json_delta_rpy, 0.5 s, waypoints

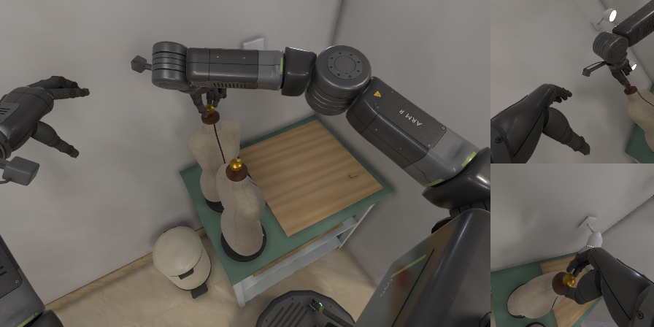R 621 -136 1187, 1 -5 -100, 37 -93 5, 26, tips 13 25 125, 24 67 126, 5 65 125, -10 42 57, -22 42 52. L 645 147 1316, 33 -47 -82, -47 67 -58, 96, tips 15 12 123, 21 -106 124, 4 -106 125, -13 -107 122, -28 -104 102. Base. Camera 164 170 1640, 44 -41 -80, -72 -70 -3

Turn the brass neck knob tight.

{"right": {"position": {"x": -2.0, "y": -1.9, "z": -0.1}, "rotation": {"roll": 0.6, "pitch": 0.5, "yaw": 54.1}, "grip": 0.34, "thumb": {"thumb_x": 1.3, "thumb_y": -2.3, "thumb_z": 0.0}, "index": {"index_x": 0.1, "index_y": 3.1, "index_z": -0.2}, "middle": {"middle_x": 0.0, "middle_y": 4.0, "middle_z": 0.0}, "ring": {"ring_x": 0.0, "ring_y": 0.0, "ring_z": 1.9}, "little": {"little_x": 1.0, "little_y": -2.0, "little_z": 1.9}}, "left": {"position": {"x": -0.8, "y": -1.3, "z": 0.5}, "rotation": {"roll": 0.1, "pitch": -0.1, "yaw": 0.0}, "index": {"index_x": 0.0, "index_y": 0.1, "index_z": 0.0}, "middle": {"middle_x": 0.0, "middle_y": 0.1, "middle_z": 0.0}}, "base": {"forward": -0.1, "left": -0.1, "turn_left": 0.0}}
